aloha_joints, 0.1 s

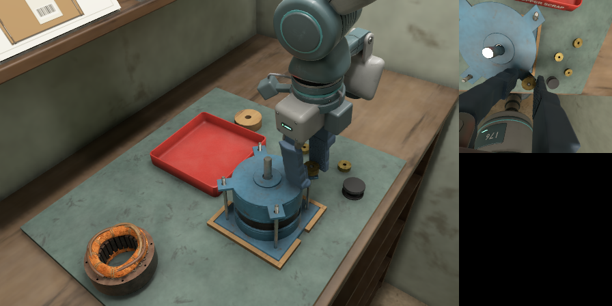R joints 31 27 115 -13 38 -169, 430 -275 121, -7 -12 -99, -52 -85 14, 33. Torso joints 248. Camera 412 180 545, 25 -70 -66, -96 -28 -6
[0.533, 0.467, 2.008, -0.220, 0.671, -2.953, 0.36, 0.248]

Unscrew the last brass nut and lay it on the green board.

[0.529, 0.469, 2.009, -0.225, 0.671, -2.943, 0.39, 0.248]
